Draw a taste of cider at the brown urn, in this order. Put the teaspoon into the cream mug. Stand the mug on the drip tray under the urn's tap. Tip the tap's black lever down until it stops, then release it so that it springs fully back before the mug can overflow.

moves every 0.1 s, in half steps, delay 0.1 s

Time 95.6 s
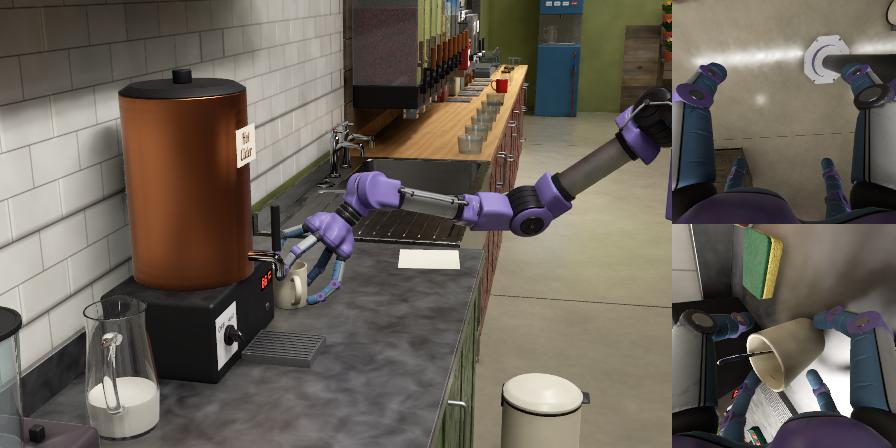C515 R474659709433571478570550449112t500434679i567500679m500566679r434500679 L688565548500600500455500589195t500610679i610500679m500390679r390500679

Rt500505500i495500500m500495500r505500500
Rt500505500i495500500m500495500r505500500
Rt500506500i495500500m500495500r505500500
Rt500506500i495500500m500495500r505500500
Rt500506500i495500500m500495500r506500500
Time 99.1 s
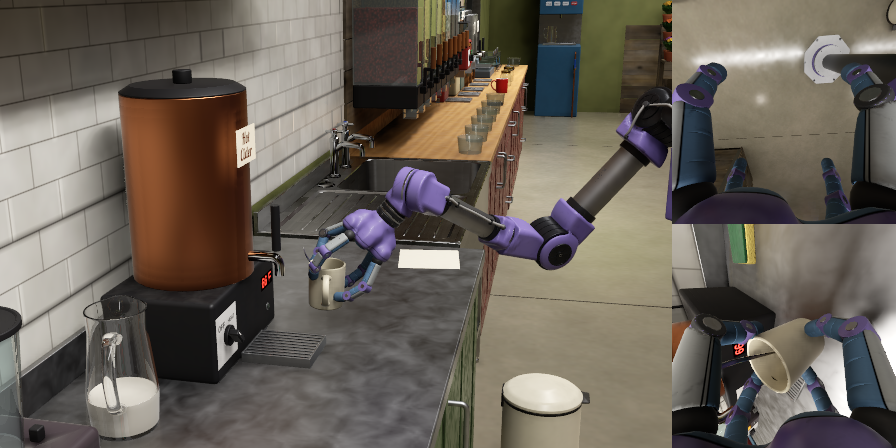C515 R499650680430571504547550427083t500448677i552500678m499551678r449501678 L687565548500600500455500589195t500610679i610500679m500390679r390500679

R554500423501526504500
R534502431501520504500
R505502442501514502500i479505494m502479493r520497494
R476502455
R459500462500502500500
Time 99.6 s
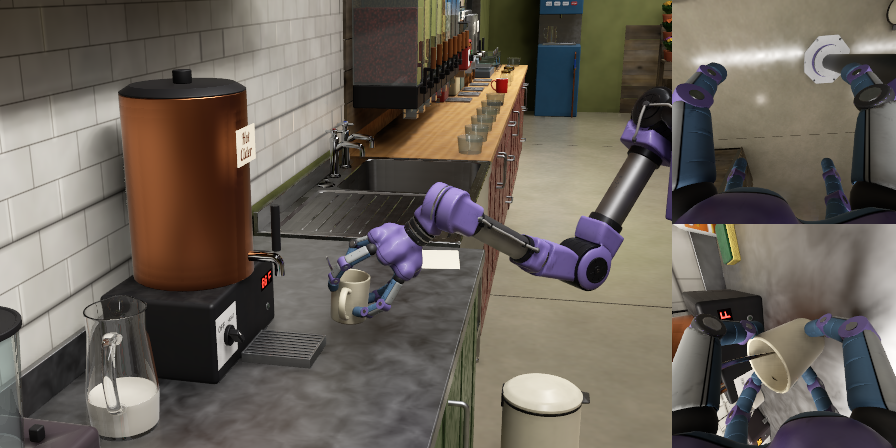C515 R506650662430570518531551420083t500448677i552501678m499551678r449501678 L687565548500600500455500589195t500610679i610500679m500390679r390500679

R450500466
R448500468
R446500469
R448500468
R448500468
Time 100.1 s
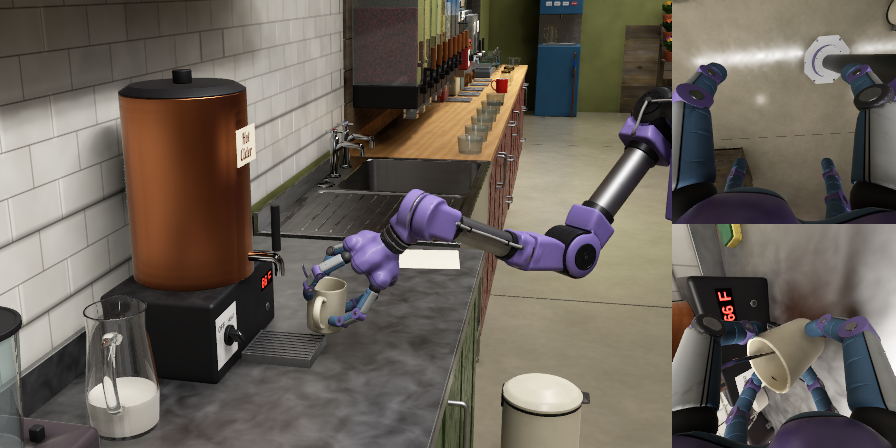C515 R492651653431570518530551419083t500448677i552501678m499551678r449501678 L688565548500600500455500589195t500610679i610500679m500390679r390500679

R449500469
R452500472
R456500474
R463502476
R469502481
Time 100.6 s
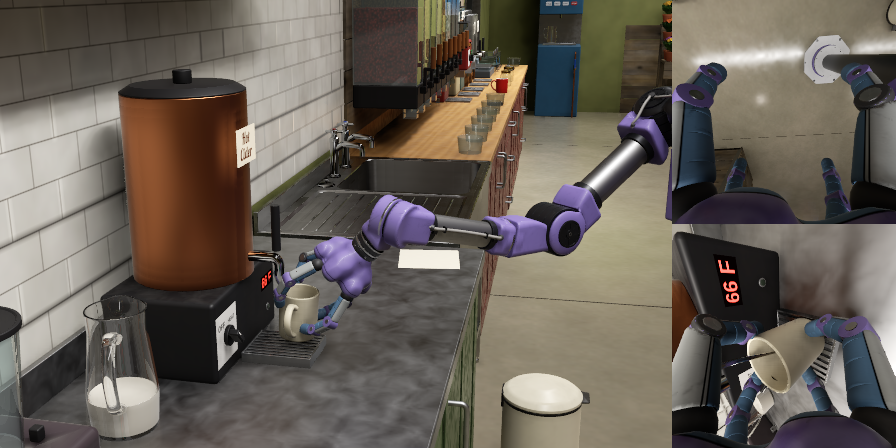C515 R479652645431570518530551420083t500448677i552501678m499551678r449501678 L687565548500600500455500589195t500610679i610500679m500390679r390500679

R476506486
R482506491
R493508495
R499506498i479506493m503479493
hold
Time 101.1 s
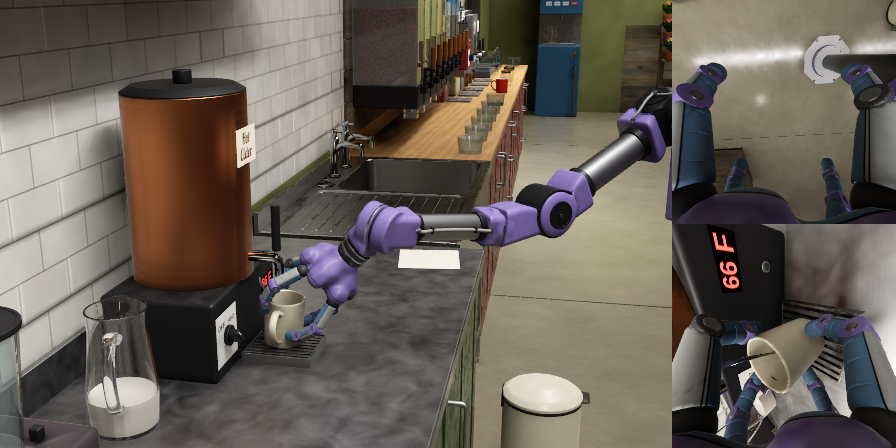C515 R475653643430569518530551419083t500448677i552501678m499551678r449501678 L687565548500600500455500589195t500610679i610500679m500390679r390500679

hold
R500504500t500507499i486504496m502486496r513498497
Rt500502499i497501499m501497499r503500499
R500504500t500499500i502500500m500502500r499500500
Rt500497500i504500500m501504500r497500500
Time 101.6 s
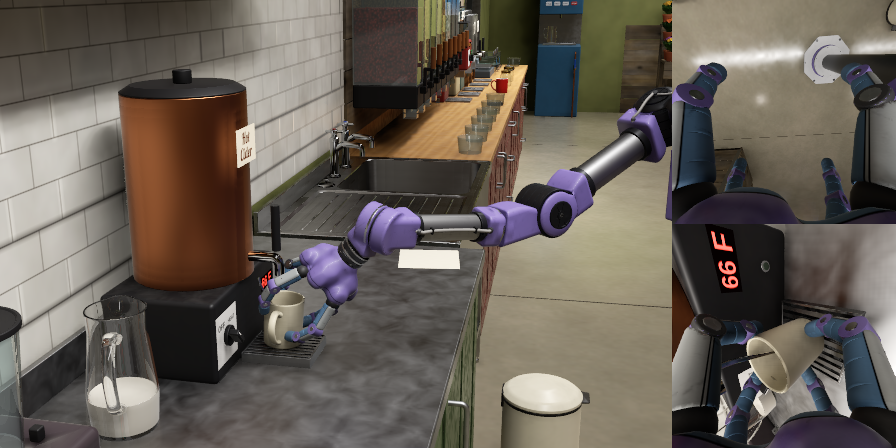C515 R474654642430570518530551419085t500447678i552500678m498551678r447501678 L688565548500600500455500589195t500610679i610500679m500390679r390500679

Rt500494500i507500500m501508500r493500500
Rt500481500i519500500m501519500r481500500
Rt500479500i516500500m501516500r480499499
Rt500486500i510500500r488499500
Rt500499500r497499500
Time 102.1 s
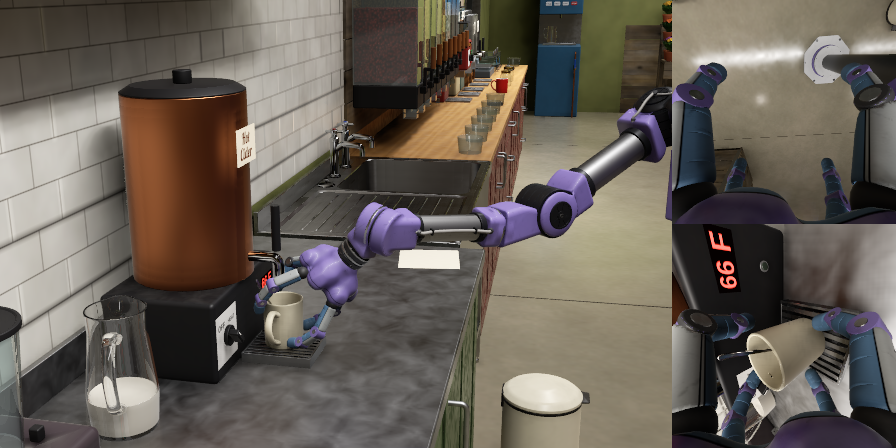C515 R474654642430570518530551419123t500426678i569500678m500569679r429500678 L688565548500600500455500589195t500610679i610500679m500390679r390500679

Rt500504501r502500501
R502498499
R506492498r501500500
R512482498
R520470496
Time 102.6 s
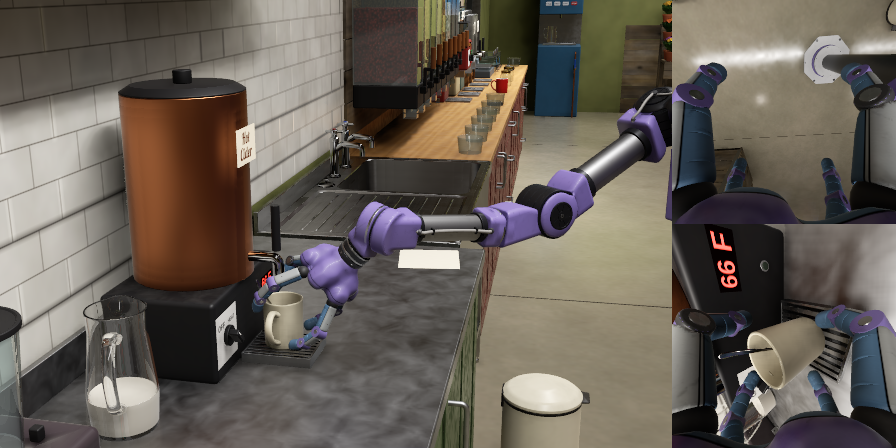C515 R475653642430570517530551419122t500429679i570500678m500571678r429500679 L687565548500600500455500589195t500610679i610500679m500390679r390500679

R529462492
R540454489
R550450488
R557448485
R556452486
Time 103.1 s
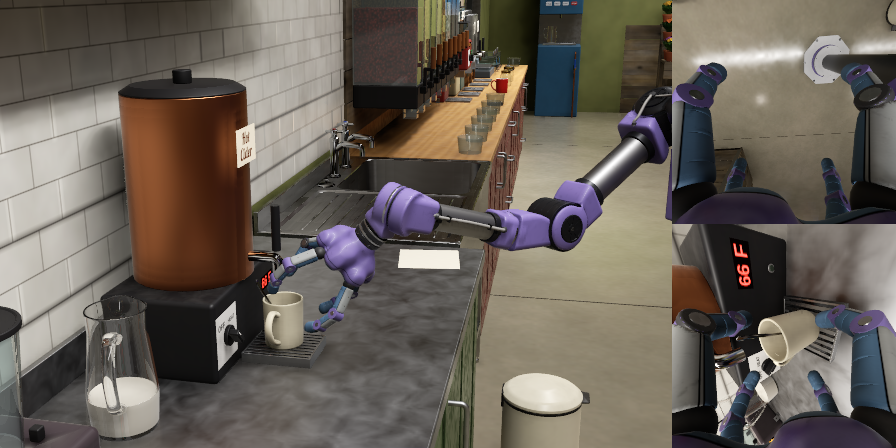C515 R486641640430569517530551419122t500429679i570500678m500571678r429500679 L687565548500600500455500589195t500610679i610500679m500390679r390500679

R542464489
R525478493
R510490497
hold
hold
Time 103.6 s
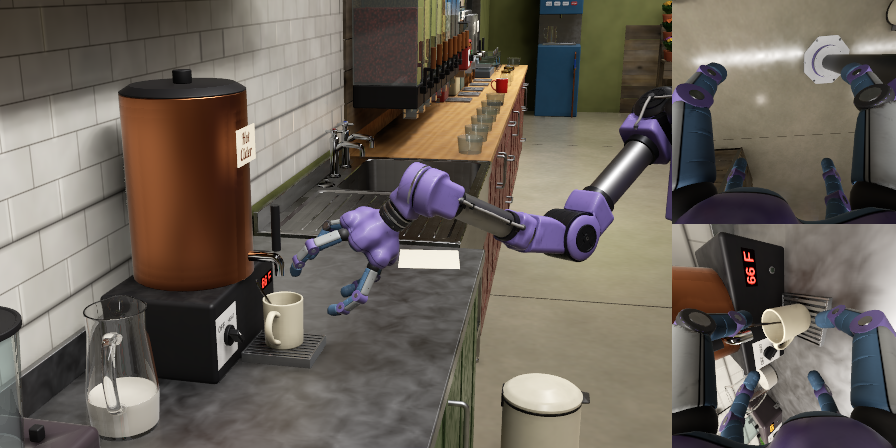C515 R494634638430569517530551419122t500429679i570500678m500571678r429500679 L688565548500600500455500589195t500610679i610500679m500390679r390500679

R497488500t500502500i497500500m500498500r502500500
R496474501t500512500i488500500m500488500r512500500
R493452501t500512500
R490434503500500497500t500512500i488500500m500488500r512500500
R484420503t500512500i488500500m500488500r512500500
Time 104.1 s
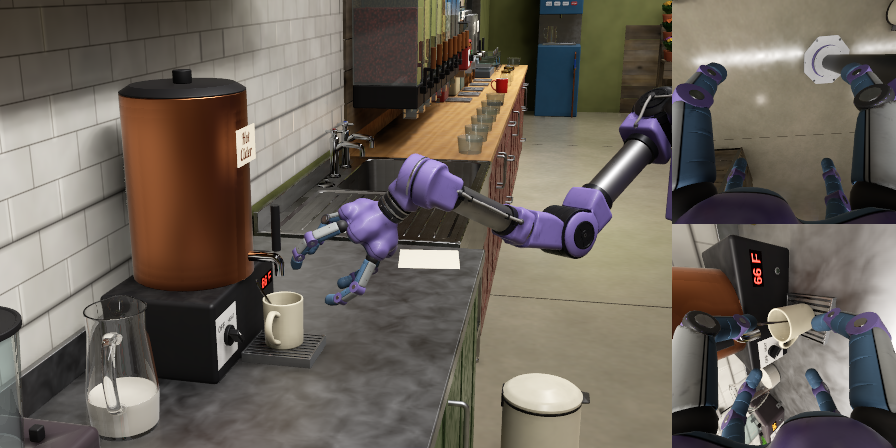C515 R493627638430570518530551419101t500440679i560500678m500561679r439500679 L687565548500600500455500589195t500610679i610500679m500390679r390500679

R478416505499500498500t500512500i489500500m500488500r512500500
R465424508t500512500i489500500m500489500r512500500
R452438513t500512500i489500500m500489500r512500500
R446458516t500505500i489500500m500489500r511500500
R444474514t500505500i496500500m500495500r505500500
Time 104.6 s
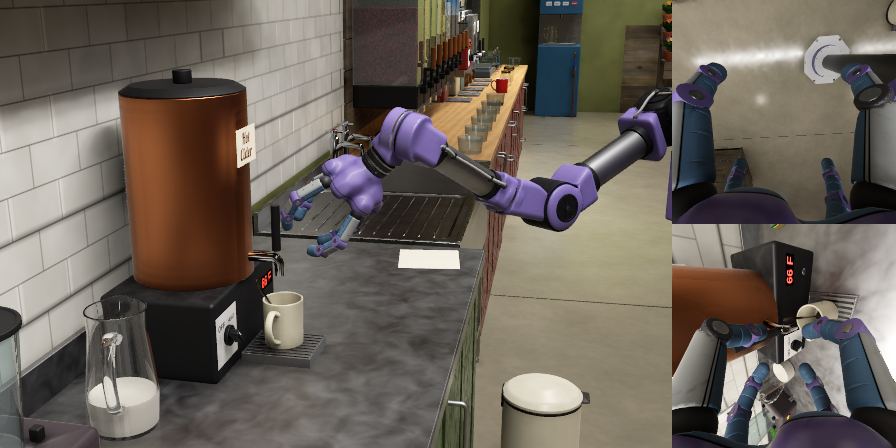C515 R484607640431571518531550419066t500459679i544500679m500544679r457500679 L687565548500600500455500589195t500610679i610500679m500390679r390500679

R452486513t500503500i496500500m500495500r504500500
R462494510t500507498i493500498m500493498r508500497
R474500506t500501500i498500500m500498500r502500500
R484500503
hold
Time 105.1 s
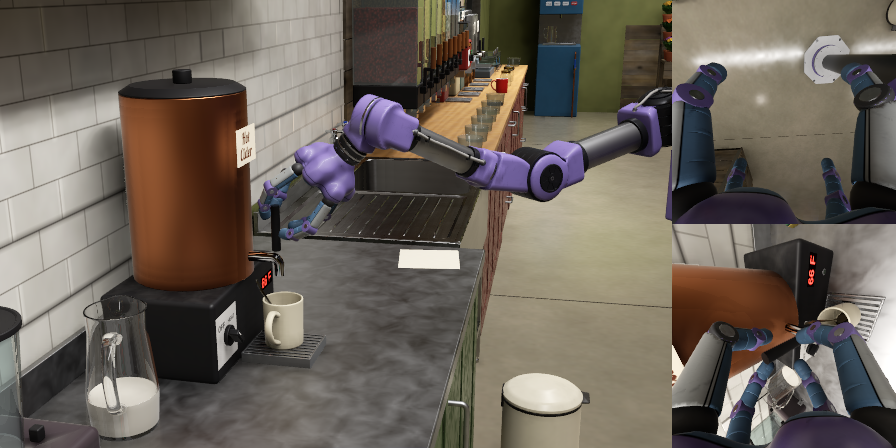C515 R473605643431571518531550419053t500464678i536500678m500536678r464500678 L687565548500600500455500589195t500610679i610500679m500390679r390500679

R498500501500500500500
hold
hold
Rt500505500i496500500m500496500r505500500
hold
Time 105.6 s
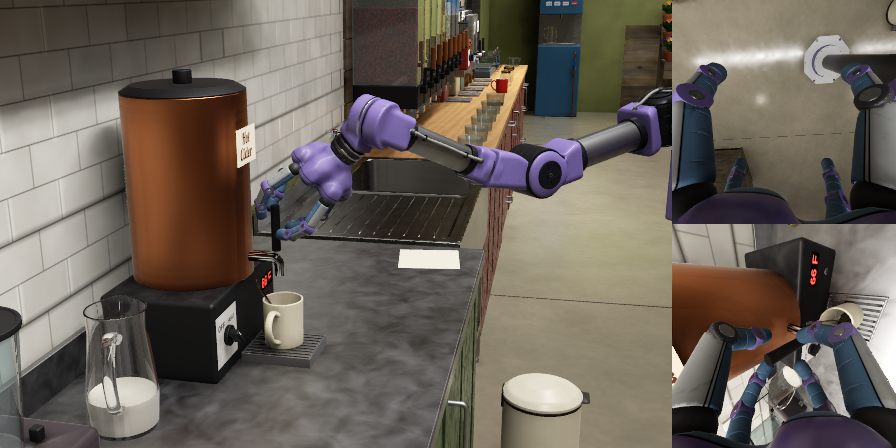C515 R473605643431571517531550419054t500464679i537500679m500537679r463500679 L688565548500600500455500589195t500610679i610500679m500390679r390500679

Rt500505500i496500500m500496500r505500500
Rt500505500i496500500m500496500r505500500
Rt500505500i496500500m500496500r505500500
Rt500505500i496500500m500495500r505500500
Rt500505500i496500500m500495500r505500500
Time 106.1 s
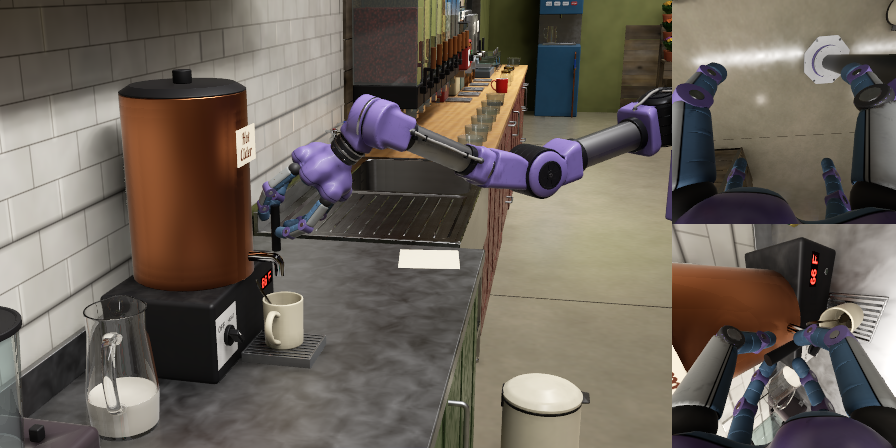C515 R473605643431571517531550419039t500472679i531500679m500530679r471500679 L688565548500600500455500589195t500610679i610500679m500390679r390500679

Rt500505500i496500500m500495500r505500500
Rt500505500i496500500m500495500r506500500
Rt500505500i495500500m500495500r506500500
Rt500505500i495500500m500495500r506500500
Rt500501500i495500500m500495500r506500500
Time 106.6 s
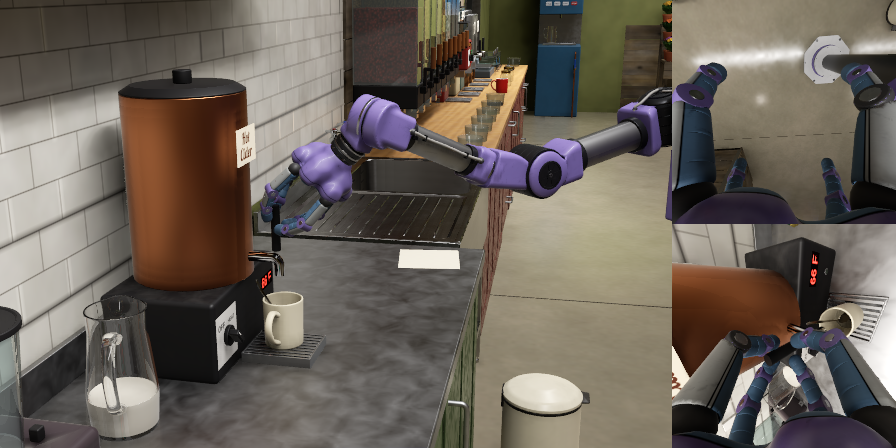C515 R473604643431571517531550419024t500479680i524500679m500523679r479500680 L688565548500600500455500589195t500610679i610500679m500390679r390500679

Ri495500500m500495500r501500499
Ri495500500m500495500
Ri495500500m500494500
Ri497500500m500500499
Rt500511495i488500493m500487492r515500493
Rt500519489i476500484m500475483r527500484
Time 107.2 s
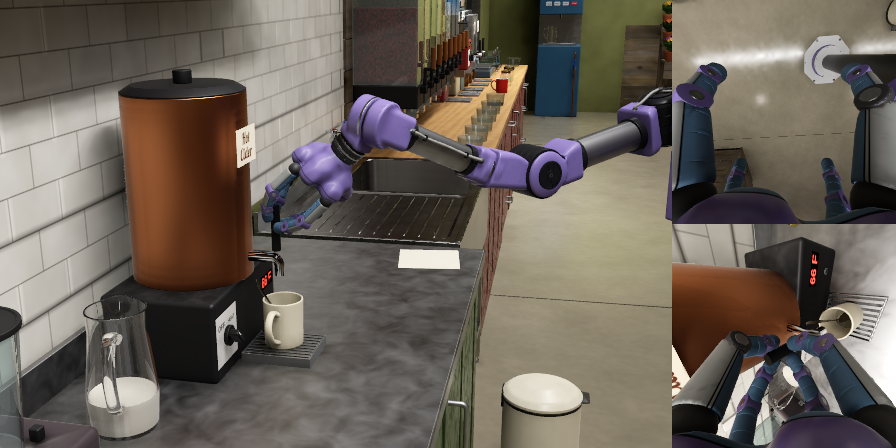C515 R473605643431571517531550419019t500479679i519500679m500518679r480500679 L688565548500600500455500589195t500610679i610500679m500390679r390500679

R500500500t500519489i476500484m500475484r527499484
R503500497501500504500t500519489i474500483m501473483r527499484
R506502498503500510500t500520488i472501481m501470480r529499481
R513504494504500517500t500523486i469501478m501467477r532498478
R519506492505500522500t500523485i467501477m501466476r533498477
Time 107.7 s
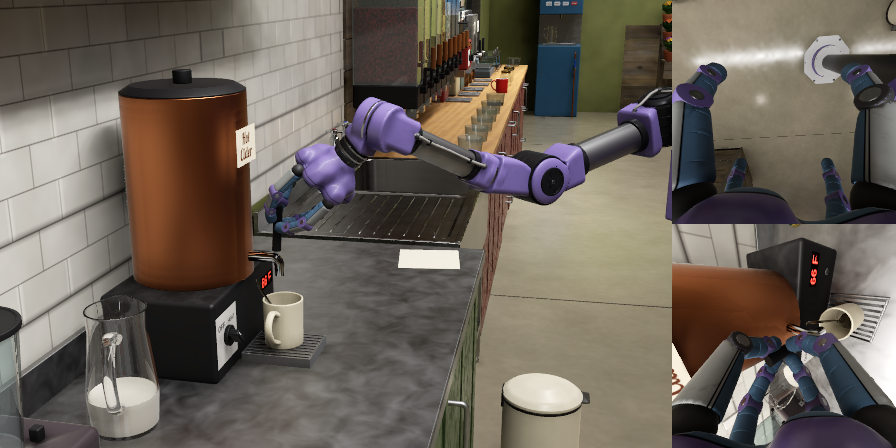C515 R475605643428566518528553420016t500481678i517499678m499517678r482501678 L688565548500600500455500589195t500610679i610500679m500390679r390500679

R522510492506500526500i468502477m502467476
R522512492507500528500t500523485i469503478
R524514491507500528500
R522516492509500526500
R522518492509500526500
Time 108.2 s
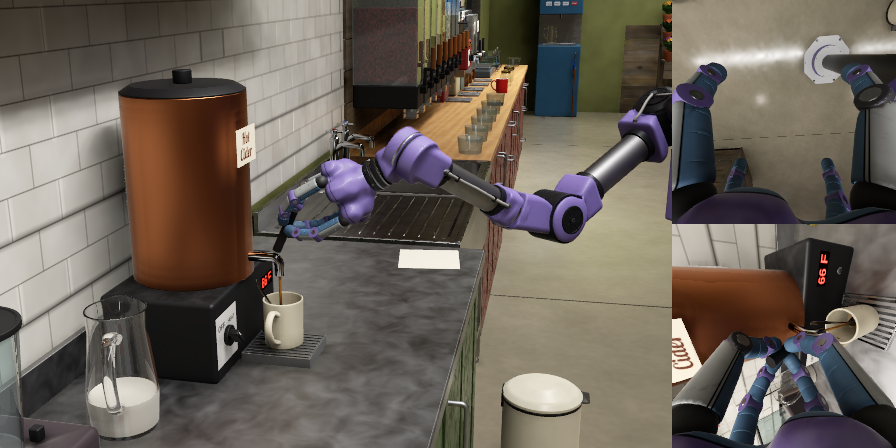C515 R480607641414547522514562423014t500482678i516499677m498516678r483502678 L687565548500600500455500589195t500610679i610500679m500390679r390500679

R522520492509500526500i470504479m504468477r532496478
R522522492507498525500
R519522492506500523500
R515518493504500517500
R512514493503500510500i472505479m505469478r533495477
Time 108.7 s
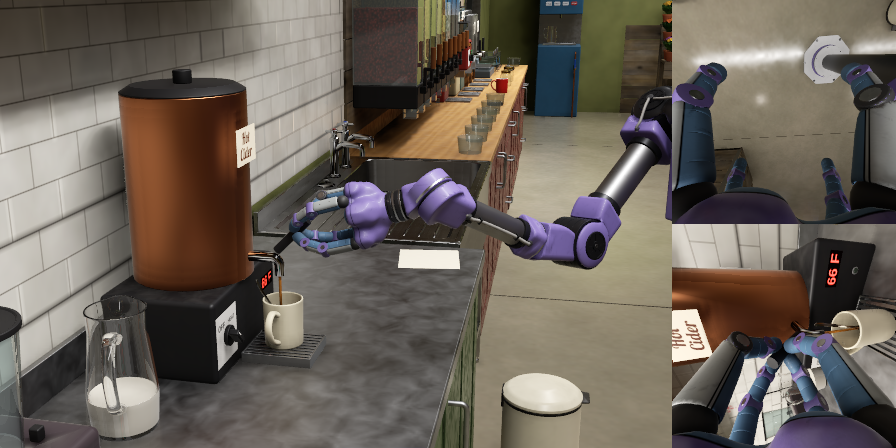C515 R484610640406526524500568427013t500482678i514499677m498514677r482501678 L687565548500600500455500589195t500610679i610500679m500390679r390500679

R511512494502500506500
Ri471501478m502470477r534499476
hold
hold
Rt500513493i485501490m501484490r518500489
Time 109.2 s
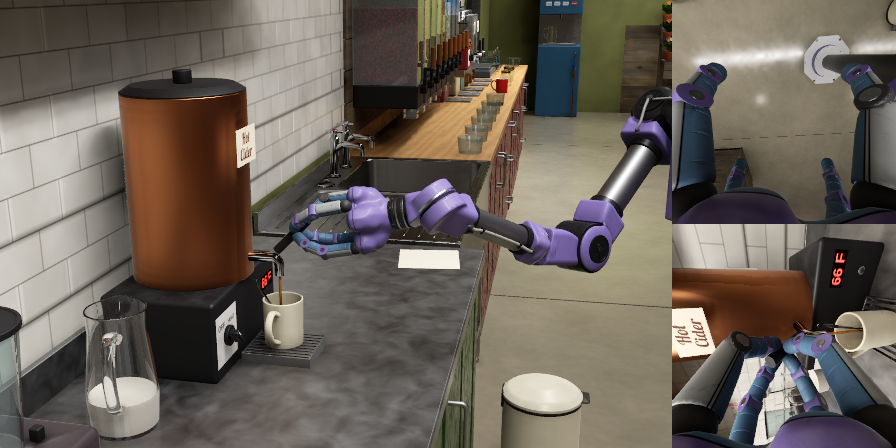C515 R484610640406523524498569428013t500481678i514498676m498513677r482501678 L687565548500600500455500589195t500610679i610500679m500390679r390500679

Rt500501500i500501500m500500501r501500500
Rt500498500i502501500m500503500r498500500
R509508495t500497499i505501500m501505500r497500499
Rt500492498i513501501m501514501r491500499
Rt500481498i523501502m502523502r479500499
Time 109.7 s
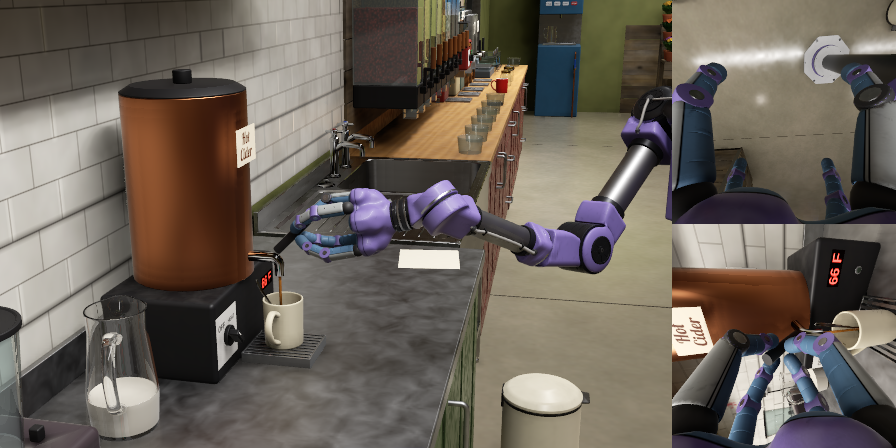C515 R485611640406523524498569428026t500473679i519499676m498519677r476500679 L688565548500600500455500589195t500610679i610500679m500390679r390500679

Rt500480498i520501502m502520502r480500499
Rt500491500m501514501r489500500
Rt500500501i506500501
Rt500504501r501500501
hold
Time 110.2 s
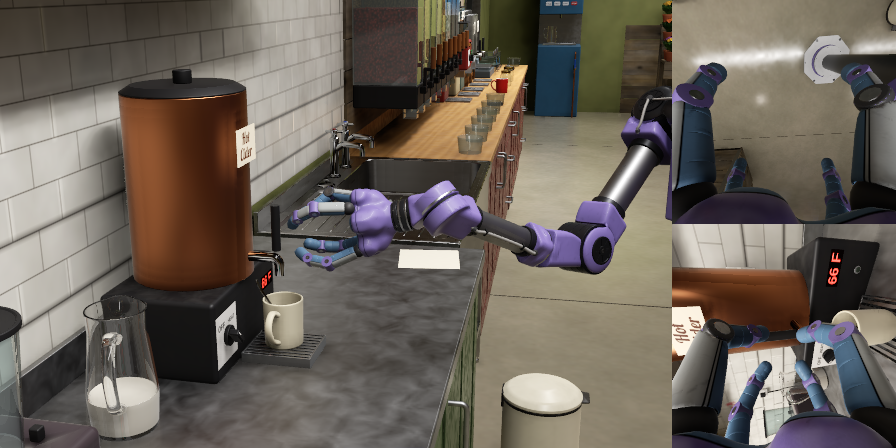C515 R485612640406523524498569428061t500459679i539500678m500540679r459500678 L688565548500600500455500589195t500610679i610500679m500390679r390500679

hold
R503498500499498498500
R508496501499494496500
R518496503501490492500
R531492506501484489500
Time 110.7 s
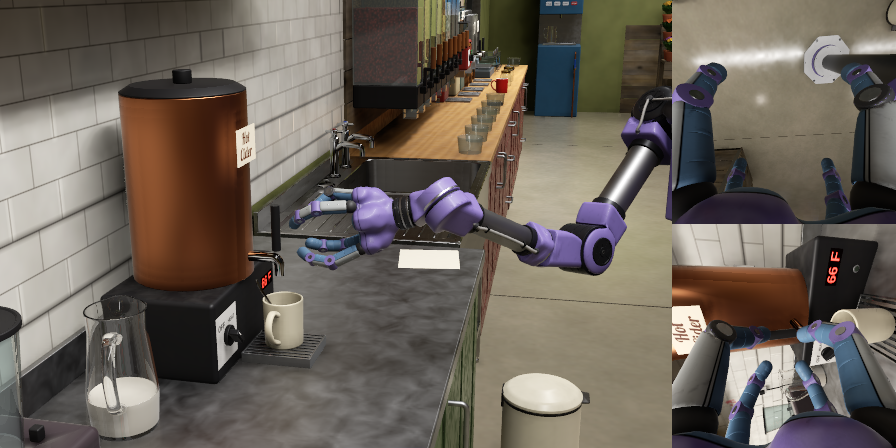C515 R487611640406526520504569428060t500460679i539500678m500540679r460500679 L687565548500600500455500589195t500610679i610500679m500390679r390500679

R542488507500476484500
R549486507500472484500
R552484507500468484500
R552484507500466487500
R553484508500466490500
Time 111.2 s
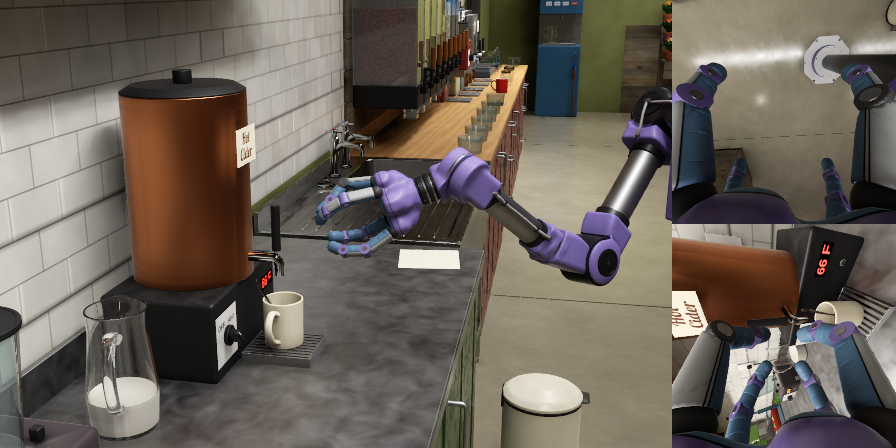C515 R501608641408538495531567433060t500460679i539500678m500540679r460500679 L687565548500600500455500589195t500610679i610500679m500390679r390500679

R553486508500466490500
R549486507499468493500
R542488507497470497500
R535492505497476497500
R524494504497482497500
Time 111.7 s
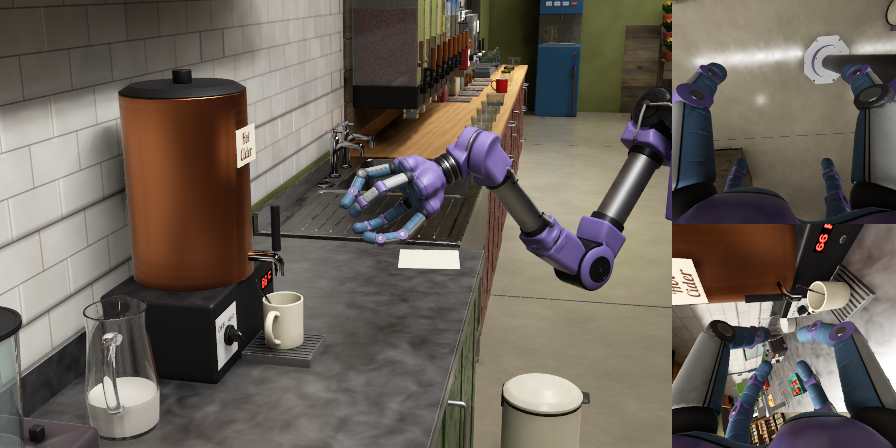C515 R513604641414542470551565444060t500460679i539500678m500540679r460500679 L688565548500600500455500589195t500610679i610500679m500390679r390500679

R513498503499490498500
R504500502
hold
hold
hold
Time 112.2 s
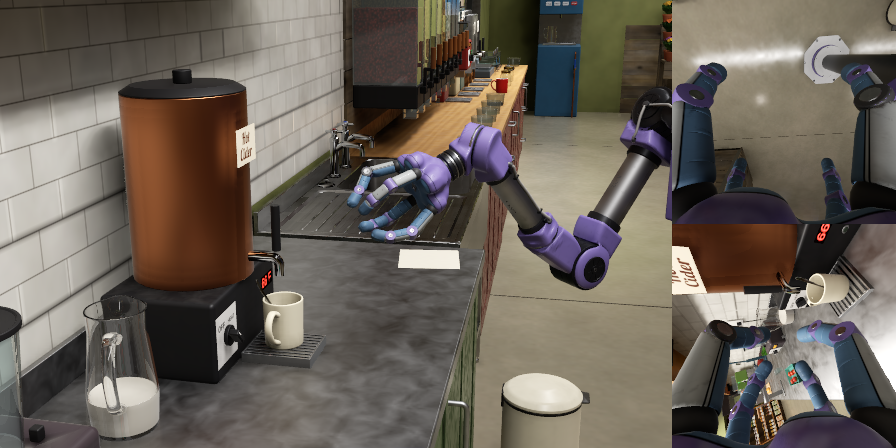C515 R515604641416542466554564446060t500460679i539500678m500540679r460500679 L688565548500600500455500589195t500610679i610500679m500390679r390500679

hold
hold
hold
hold
hold
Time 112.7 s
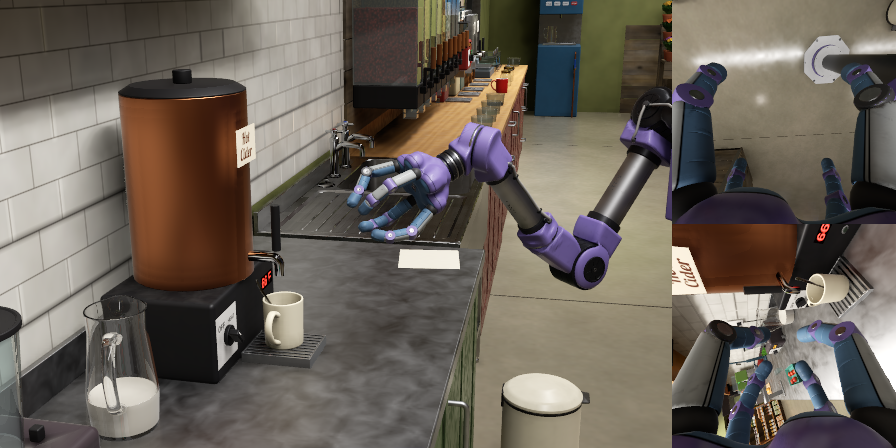C515 R515604642416542466554564446060t500460679i539500678m500540679r460500679 L688565548500600500455500589195t500610679i610500679m500390679r390500679

hold
hold
hold
hold
hold
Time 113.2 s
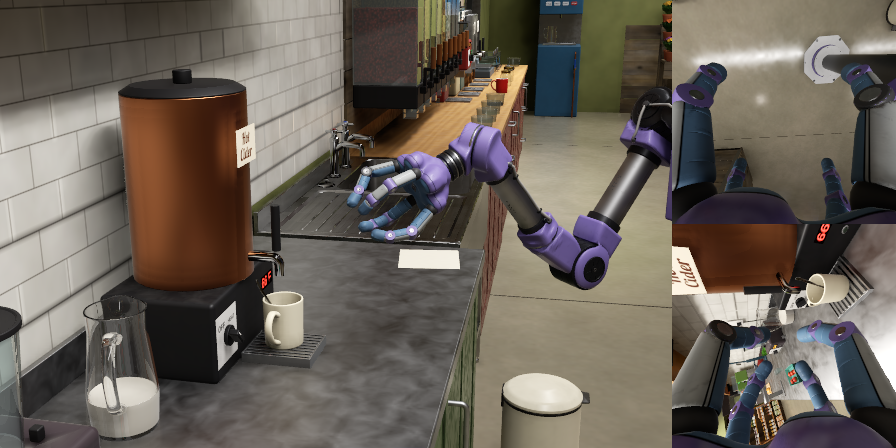C515 R515604642416542466554564446060t500460679i539500678m500540679r460500679 L688565548500600500455500589195t500610679i610500679m500390679r390500679

hold
hold
hold
hold
hold
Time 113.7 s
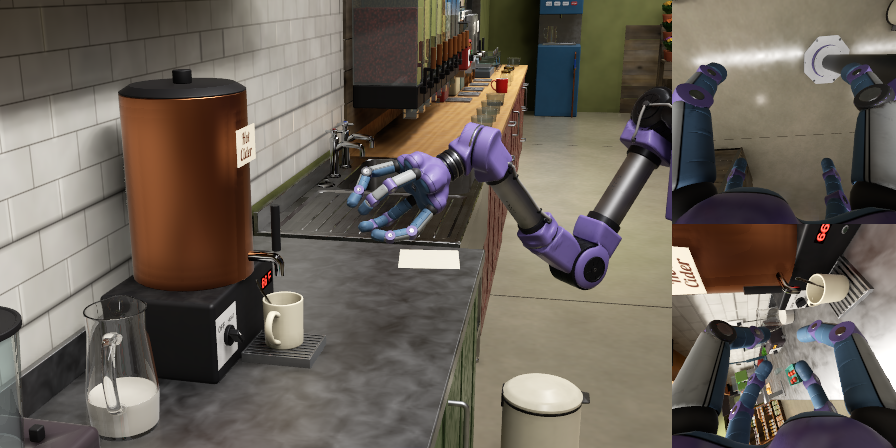C515 R515604642416542466554564446060t500460679i539500678m500540679r460500679 L688565548500600500455500589195t500610679i610500679m500390679r390500679

done
